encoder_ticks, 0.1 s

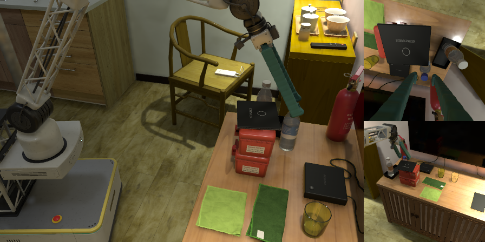R joints 10 30 75 0 44 0, 1151 -193 208, 49 -9 -87, 18 98 0, 65. Torso joints 185. Camera 783 -1151 843, -3 81 -59, 100 1 -4
2163,2392,2907,2049,2553,2049,65,185

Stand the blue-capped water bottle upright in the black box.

2162,2394,2910,2049,2547,2049,65,185
